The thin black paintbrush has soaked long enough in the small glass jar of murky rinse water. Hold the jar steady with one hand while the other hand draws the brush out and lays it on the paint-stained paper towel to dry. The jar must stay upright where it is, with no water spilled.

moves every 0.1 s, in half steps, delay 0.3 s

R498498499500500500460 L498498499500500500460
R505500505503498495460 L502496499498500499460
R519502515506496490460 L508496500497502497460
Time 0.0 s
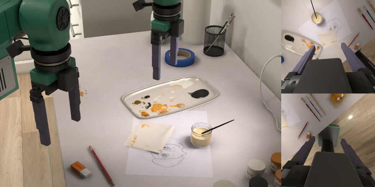C532 R459634426500600500448500414080e413577368 L513643502500600500449500414080e455587549

R538502531509494481484 L518492499492502494468
R561504547515490471500 L529490498487502491500
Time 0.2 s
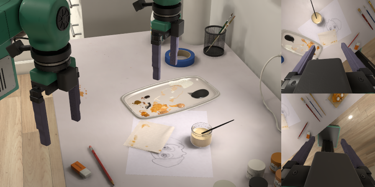C532 R460634427502600501449502414040e413577368 L514643502500600499449499414050e455587549

R577506559519488464500 L535486500484504488500
R585504565520486459500 L539486499484504486500
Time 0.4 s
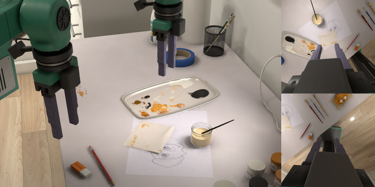C532 R466634431510599505452509413034e414578368 L517642502503600495448498415034e455587549

R587502567521486457500e520522511 L541484497484504486500
R587502567523484456500e520526511 L541486497484504486500
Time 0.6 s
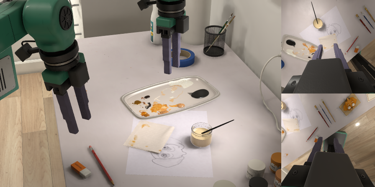C532 R472635436519598511456518412034e416580369 L520641502506599491447495416034e454587549

R585502567523484456500 L541486499482504486500
R585500567523486456500 L541484499482504486500
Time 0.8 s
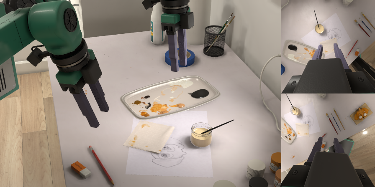C532 R482635443533593519465531412034e419582371 L525640502511598485445493417034e454587549

R586498569523486456500 L541484499484504486500
R585498567521486457500 L541484497484504486500
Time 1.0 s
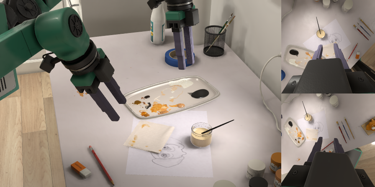C532 R494636452548582531478545413034e421586372 L531638502516596476443489419034e454588549

R583498566521484457500 L541484497482504486500
R581496567523484456500e527578538 L541484499482504488500
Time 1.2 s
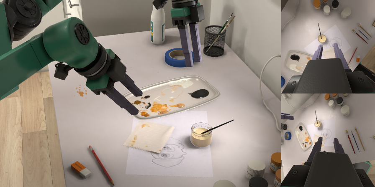C532 R503636460557572539490554416034e424591374 L535636502520593470441487420034e455589549

R579496565523486456500e521584544 L539482499484502488500
R574498562522486459500e518592557 L537484498484502488500
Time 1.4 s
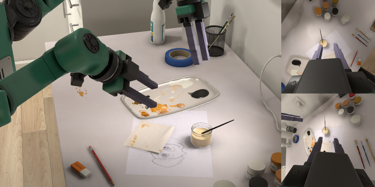C532 R512636467565559548503560420034e428598378 L540635502524590463439484422034e456590549

R558498550517488466500 L531486498487502489500
R539496535512492476500 L520488498492502492500
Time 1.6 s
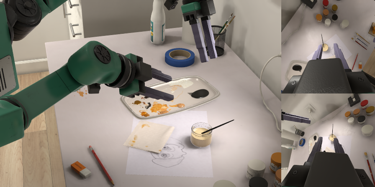C532 R521636474570545555517565426034e430606383 L545633502527587458438482424034e457592548

R519496517508496485500 L508492500496502495500
R505496505504500493500 L499496498
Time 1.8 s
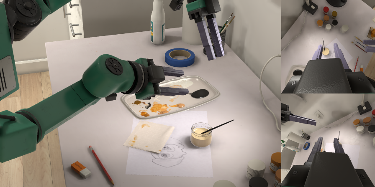C532 R527636479572535561527567430034e431614389 L548632501530583454437481425034e458594548

L498496499499500498500
L496498499
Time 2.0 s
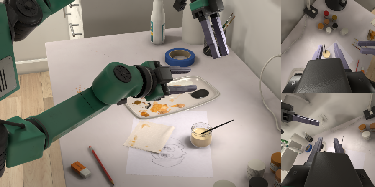C532 R529636481572531562530567432034e432618392 L549632501530583453436481426034e459595548

hold
hold
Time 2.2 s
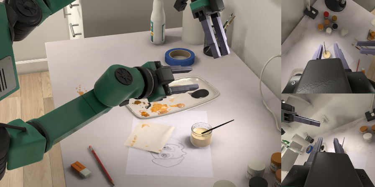C532 R529636481573530562530567432034e431619392 L549632501531582452435481426034e459595548

hold
hold
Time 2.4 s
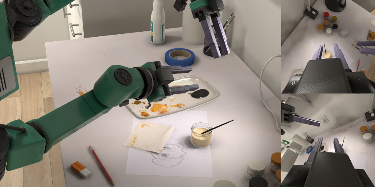C532 R529636481573530562530567432034e431619392 L549632501531582452436481426034e459594548

R495496497 L493496498
R493496498
hold
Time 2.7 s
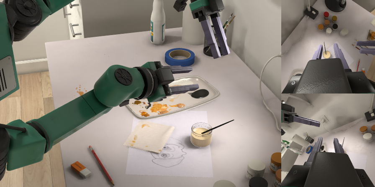C532 R529636481573530562530567432034e431619392 L549632501531582452436481426034e459594548

L496496499
hold
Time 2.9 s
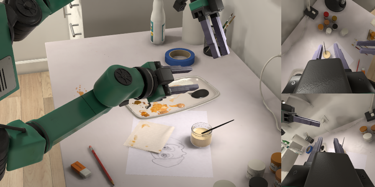C532 R529635480573530562530567432034e431619392 L549632501531582452436481426034e458594548

L498498499
R498504499 L498504499
R498514499e501514504 L496516499e502520499
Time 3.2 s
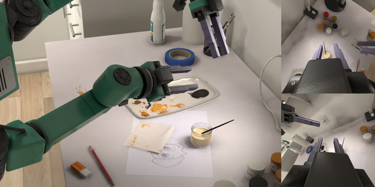C532 R529635480573530562530567432034e431619392 L549632501531582452436481426034e458594548

R498528501e503528503 L496528499e502534499
R498540501e502540501 L498538499e502544499
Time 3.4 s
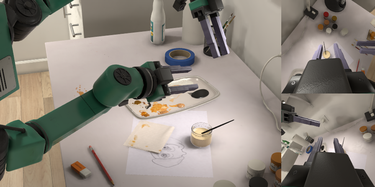C532 R529636480573530562530567432034e431620392 L549633501531582452436481426034e458594548

R498548499e501548502 L498550501e502548499
R496554499e499552504 L498554501e500548500
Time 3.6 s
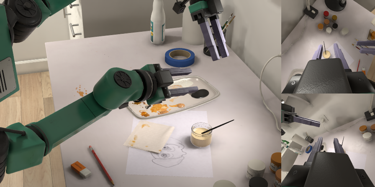C532 R529640480573530562530567432034e431623392 L549637501531582452436481426034e458597548

R496548499e499548504 L496546499e502544499
R496536499e501540502 L496536499e502542499
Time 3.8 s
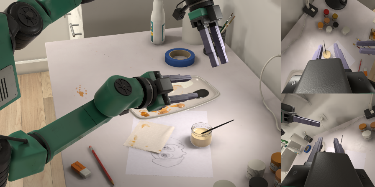C532 R529645480573530562530567432034e431628392 L549641501531582452436481426034e458602548

R496534499e501538502 L496534499e502542499
R498536499e501536504 L496536499e502542499
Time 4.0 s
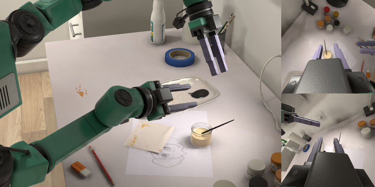C532 R529650480573530562530567432034e431634392 L549647501531582452436481426034e458606548

R498536501e501534504 L498534499e502538499
R498532501e502534501 L498532499e504538499
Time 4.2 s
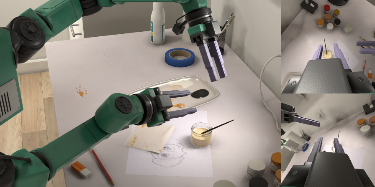C532 R528655480573530562530567432034e431638392 L549652501531582452436481426034e458611548

R498536499e502540501 L496538501e502544499
R496542499e501544502 L496542501e502548499
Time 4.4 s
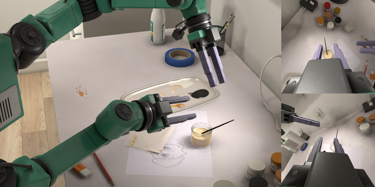C532 R529658480573530562530567432034e431642393 L549655501531582452435481426034e458614548

R496538499e501540502 L498538499e502546499
R498536499e501536502 L498536499e504542499
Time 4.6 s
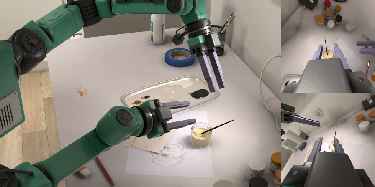C532 R529663480573530562530567432034e431646392 L549659501531582452436481426034e458619548

R498532499e502534501 L496532499e502538499
R498534501e502536501 L496534499e502542499
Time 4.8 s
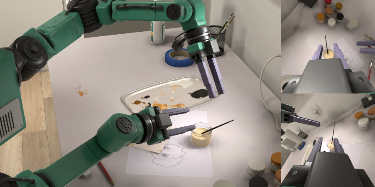C532 R528668480573530562530567432034e431650392 L549664501531582452436481426034e458623548

R498530501e504534501 L498530499e504548499
R498520499e502524499 L498520501e506540498
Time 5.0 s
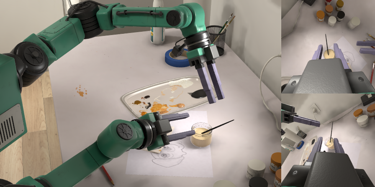C532 R529671480573530562530567432034e431654392 L549667501531582452436481426034e458627548

hold
hold
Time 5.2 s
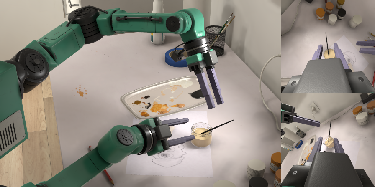C532 R529675481573530562530567432034e431658392 L549672501531582452436481426034e458632548

hold
hold
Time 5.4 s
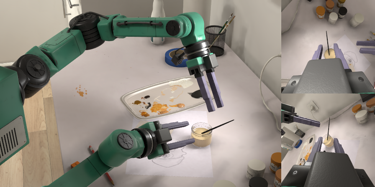C532 R529676480573530562530567432034e431659392 L549672501531582452435481426034e458634548

R498500501
L498500499
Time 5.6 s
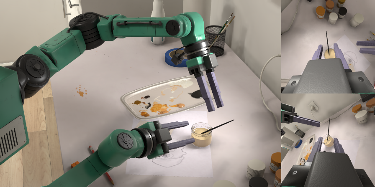C532 R529676480573530562530567432034e431659392 L549672501531582452436481426034e458634548

L499504496
L502512491
L508524485
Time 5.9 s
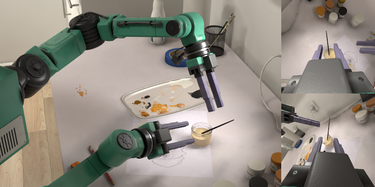C532 R529676480573530562530567432034e431659392 L549672501531582452436481426034e458634548

L512532482500498500500
L513536480
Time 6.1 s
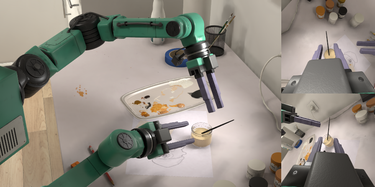C532 R528676480573530562530567432034e431659392 L549674500531582452435481426034e459635548

L512534482
L508526485
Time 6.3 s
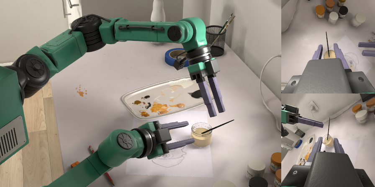C532 R529676480573530562530567432034e431659392 L551677498531582452436481426034e460637547

L506516490
L501506496
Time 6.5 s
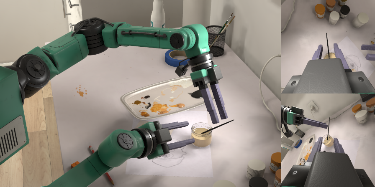C532 R529676480573530562530567432034e431659392 L552682496531582452436481426034e462639546

hold
hold
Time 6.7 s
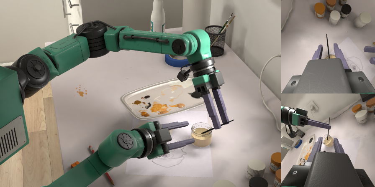C532 R529676480573530562530567432034e431659392 L553683495531582453436481425034e463640545

L498498499500500500466
hold
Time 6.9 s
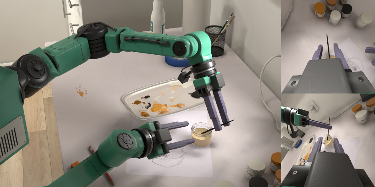C532 R529676480573530562530567432034e431659392 L553684495531582453436481425034e463640545

hold
hold
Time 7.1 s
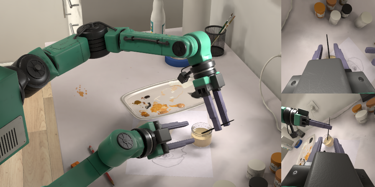C532 R529676480573530562530567432034e431659392 L553684495531583453436481425034e463640545

hold
hold
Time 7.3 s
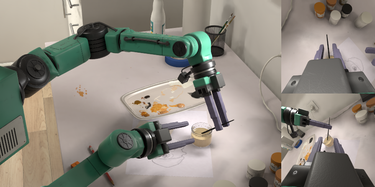C532 R529676480573530562530567432034e431659392 L553684495531583453436481425003e463641545

hold
hold
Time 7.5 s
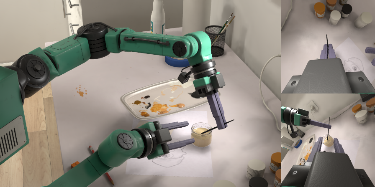C532 R529676480573530562530567432034e431659392 L553684495531582453436481425002e463640545

L498494499
L499488496499502498500
L497484490500506494500
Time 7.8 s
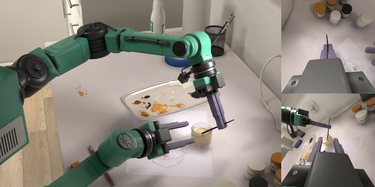C532 R529676480573530562530567432034e431659392 L553684495531583453436481425002e463640545

L492484486503512489500
L486484485506518484500
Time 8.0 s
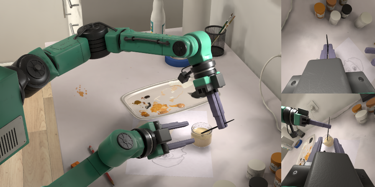C532 R529676480573530562530567432034e431659392 L554682495531582452435481426002e463641545

L481486485507522479500
L479488485508526477500
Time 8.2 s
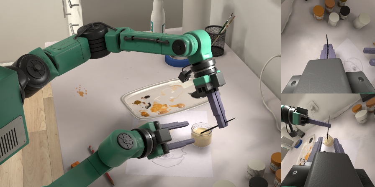C532 R529676480573530562530567432034e431659392 L553681493532582452432484428002e463640545

L475492484508528475500
L473494487508528475500
